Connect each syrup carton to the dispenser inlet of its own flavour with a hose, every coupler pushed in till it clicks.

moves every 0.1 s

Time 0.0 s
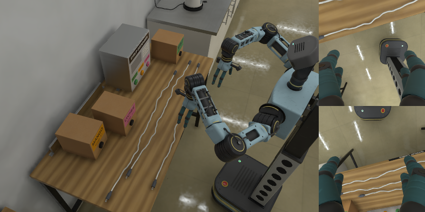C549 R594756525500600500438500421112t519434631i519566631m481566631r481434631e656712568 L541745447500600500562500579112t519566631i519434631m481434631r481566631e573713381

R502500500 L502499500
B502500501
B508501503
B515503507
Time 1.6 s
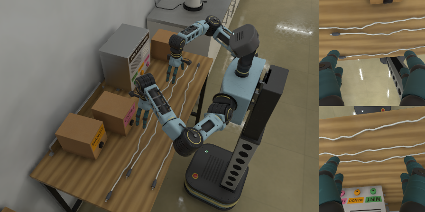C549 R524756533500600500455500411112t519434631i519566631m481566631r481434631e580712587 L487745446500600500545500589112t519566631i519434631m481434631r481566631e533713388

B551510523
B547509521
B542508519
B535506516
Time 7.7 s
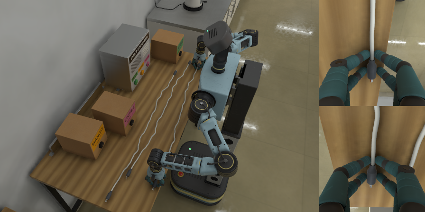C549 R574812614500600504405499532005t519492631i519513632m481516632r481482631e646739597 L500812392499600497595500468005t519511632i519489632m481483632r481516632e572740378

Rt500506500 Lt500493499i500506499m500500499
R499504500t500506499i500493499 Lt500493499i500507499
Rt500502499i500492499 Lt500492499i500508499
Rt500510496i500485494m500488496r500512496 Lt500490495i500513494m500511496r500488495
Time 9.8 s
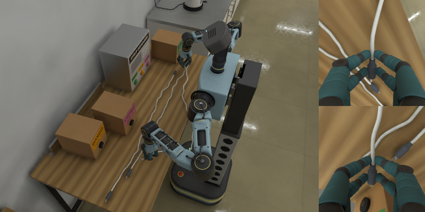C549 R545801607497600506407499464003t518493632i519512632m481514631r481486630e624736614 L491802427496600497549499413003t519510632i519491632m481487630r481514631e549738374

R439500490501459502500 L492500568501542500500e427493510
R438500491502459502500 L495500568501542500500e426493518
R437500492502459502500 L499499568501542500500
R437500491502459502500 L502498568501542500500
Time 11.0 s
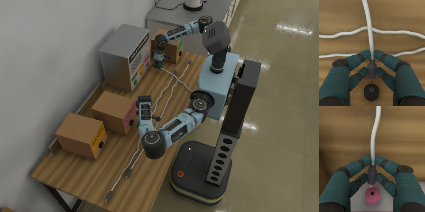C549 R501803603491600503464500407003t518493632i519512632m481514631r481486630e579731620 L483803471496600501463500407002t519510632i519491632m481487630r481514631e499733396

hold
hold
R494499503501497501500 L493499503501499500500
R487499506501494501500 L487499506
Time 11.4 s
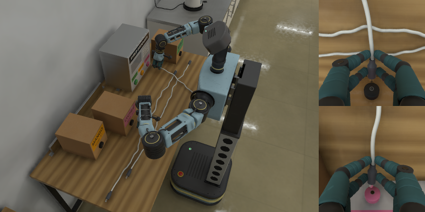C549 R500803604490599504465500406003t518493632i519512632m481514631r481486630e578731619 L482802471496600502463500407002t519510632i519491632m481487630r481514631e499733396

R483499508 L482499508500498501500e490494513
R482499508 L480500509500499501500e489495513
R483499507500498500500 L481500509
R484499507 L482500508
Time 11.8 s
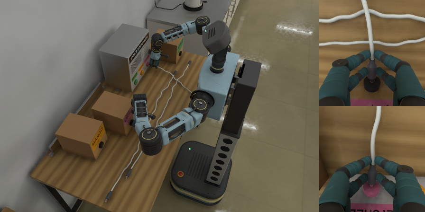C549 R494803606490599503469500405003t518493632i519512632m481514631r481486630e574731618 L476803474495600502465500406002t519510632i519491632m481487630r481514631e496731400

R484499507 L483499507
R483499507 L482500508
R485499506 L486500506
R487500506
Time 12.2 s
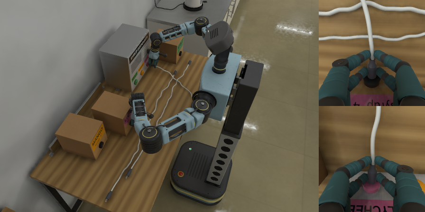C549 R492803607490599503470500405002t518493632i519512632m481514631r481486630e570731617 L473802475495600502465500406002t519510632i519491632m481487630r481514631e494731403

hold
L492500504
hold
hold
R497500502t500526483i500462472m500464475r500534477 L498500502t500472483i500537472m500534477r500463476
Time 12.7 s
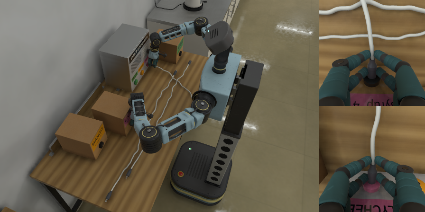C549 R492803607491600503470500405002t518493632i519512632m481514631r481486630e569731617 L473802475495600502465500406002t519510632i519491632m481487630r481514631e494731403

R502500501t500507493i500482488m500482490r500516491 L504499500t500490493i500517489m500516492r500482491
R503499500t500485499i500509498m500507499r500492500 L505499500t500513499i500489499m500492500r500507500
Rt500477500i500520500m500517500r500483501 Lt500521499i500478499m500482501r500517500
Rt500474501i500523501m500519500r500481501 L504499500t500523500i500474500m500480501r500518500
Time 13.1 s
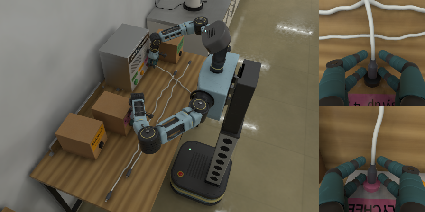C549 R491803607490599503470500405028t519477631i519521631m481522631r481477631e571731618 L473802475495600502465500406027t519524631i519480631m481478631r481523631e495731402

R504497500t500485501i500517501r500486501 L504497499t500514500i500482500m500485501r500515500
R506488498t500496500i500507500m500506500r500494500 L505490498500500500500t500504500i500493500m500494500r500506500
R508478497i500501500m500501500r500499500 L505480497m500499500r500501500
R516464494500501500500 L511467494500499500500r500499500
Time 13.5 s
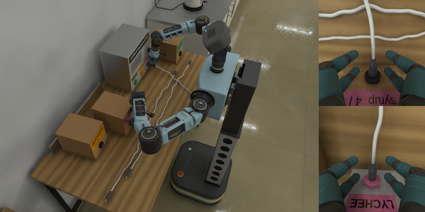C549 R493799607489599503470500405047t519468631i519532631m481532631r481468631e573730618 L474799475495600502465500406047t519532631i519468631m481468631r481532631e495731401

R527457492500505500500i500499500 L515458487500496500500t500499500
R541465492500515500500e537489507 L513465473500486500500r500499500
R553480493499526499500 L506480458500475499500
R559495495498535499500 L498495448500467499500
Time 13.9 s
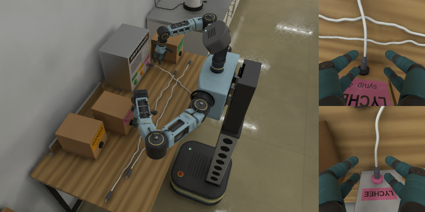C549 R506789605490599505454499411047t519469631i519532631m481532631r481468631e584727620 L477789466495600502480501402047t519531631i519468631m481468631r481532631e502729394

R561502496498539499500 L492504443500463499500
R561505498498541498500 L490508442499462499500
R561506499498542498500 L490509442499462499500
R560506501497542498500 L490509442499461500500
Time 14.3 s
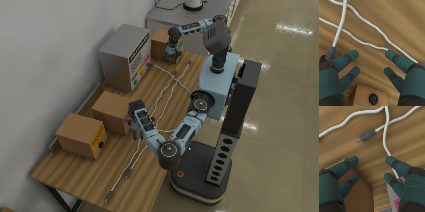C549 R525790604493600507420498440047t519469631i519531631m481532631r481468631e600730621 L474791448496600500521501402047t519531631i519468631m481468631r481532631e515733384

R560506503498542499500 L490509442499461500500
R559506507498542499500 L489508442499461500500
R557506512498542498500 L489508443499462500500e532508488
R554506519498542498500 L489509443500462500500e529510491
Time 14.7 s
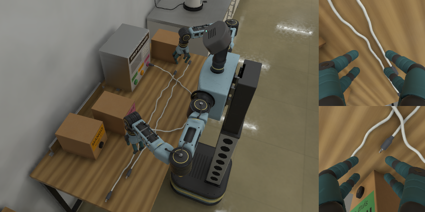C549 R543792607496600507402498481047t519469631i519531631m481532631r481468631e618735617 L471794430496600498560500420047t519531631i519468631m481468631r481532631e526735378

R549506526498541498500e544513477 L490509443500462500500
R541506532498539498500e534512480 L491508446500464500500
R533506535498536499500 L492508451499467500500
R523505531499529499500 L493506461499474500500
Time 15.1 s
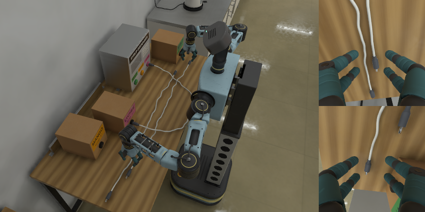C549 R555794617500600505403499523047t519469631i519531631m481532631r481468631e631739610 L468797413498600497586500449047t519531631i519468631m481468631r481532631e534738376

R515503525499522499500 L495504472499481500500
R508502516500514499500 L497502483499489500500
hold
L500500497500498500500
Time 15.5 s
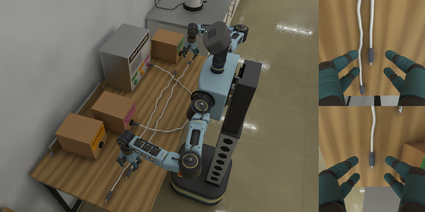C549 R558795622502600504408500538047t519469631i519531631m481532631r481468631e633739609 L467797407499600496592500460047t519531631i519468631m481468631r481532631e536738376

hold
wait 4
R502499500
hold
hold
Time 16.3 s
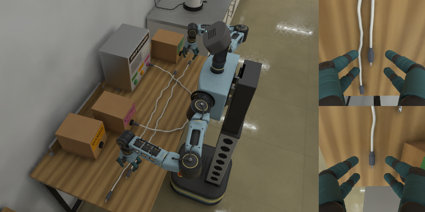C549 R558795622502600504408500538047t519469631i519531631m481532631r481468631e633739609 L467797407499600497592500461047t519531631i519468631m481468631r481532631e536738376

hold
hold
R501507499t500505500i500495500m500495500r500505500 L501506500t500495500i500505500m500505500r500495500
R500516499 L501513500
R500527499500501500500t500505500i500495500r500505500 L500522500t500495500m500505500
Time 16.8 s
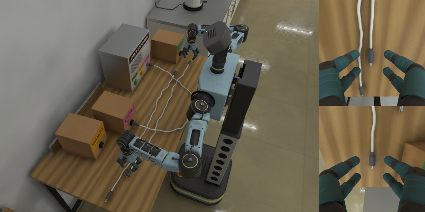C549 R558796622502600504408500538040t519472631i519529631m481529631r481471631e633739609 L467799407499600497592500461040t519528631i519471631m481471631r481529631e536738376

R500534500t500505500i500495500m500496500r500505500 L500528500t500495500i500505500m500505500r500495500
R501536500t500505500i500495500m500496500r500505500 L500530500t500495500i500505500m500505500r500495500
R501534500t500505500i500495500m500496500r500505500 L500528500t500495500m500505500r500495500
R502528499t500505500i500495500m500496500r500505500 L501524500t500495500i500504500m500505500r500495500
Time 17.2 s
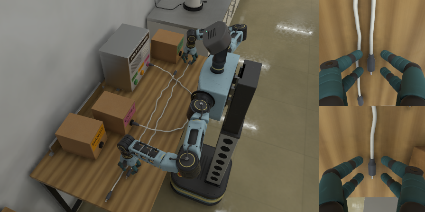C549 R558807622502600504408500539029t519478631i519523631m481525631r481476631e631738610 L466808407499600497592500461030t519522631i519476631m481476631r481524631e534737376

R501522499t500505500i500495500m500496500r500505500 L501519500t500495500i500504500m500505500r500495500
R501515500t500505500i500495500m500496500r500505500 L501513499t500496500i500504500m500505500r500495500
Rt500505500i500495500m500496500r500505500 Lt500496500i500504500m500505500r500495500
R501503499t500505500i500495500m500496500r500505500 Lt500496500m500505500r500495500
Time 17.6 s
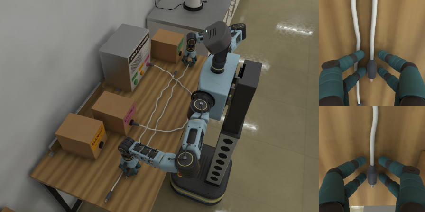C549 R558812622502600504408500539020t519483631i519519631m481520631r481482631e630738610 L466812408498600497592501461021t519517631i519479630m481482631r481518631e533737376

Rt500505500i500495500m500496500r500505500e501503499 Lt500496500m500505500r500496500
Rt500505500i500495500m500501500r500505500 L500502500499501500500t500496500i500504501m500501500r500495500
Rt500505500i500495500r500505500 Lt500496501r500501500
Rt500505500i500495500r500500499 Lt500496500i500504500m500500499
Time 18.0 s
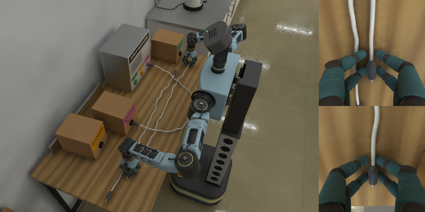C549 R559812622502600504408500539011t518487631i519514631m481520631r481486631e631738610 L466813407498600497592501460014t519513631i519483631m481483632r481516631e533737376

Rt500505500i500495500r500499500 Lt500495500i500505500
Rt500505500i500495500 Lt500495500i500506500
Rt500505500i500494500 Lt500495500
Rt500506500 L500503500t500495500i500505500
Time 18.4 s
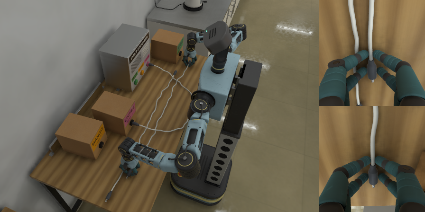C549 R558812622501600504408500539005t519491632i519513632m481520631r481485631e631738610 L466812407498600497592501460006t519509631i519487631m481483631r481517631e533737376

Rt500506499i500499499 Lt500494500i500506500m500499500
Rt500507499
Rt500504498i500495498m500499500r500502499 Lt500493499i500507499
Rt500514493i500477490m500482494r500519492 Lt500496498i500506498m500502500r500497499
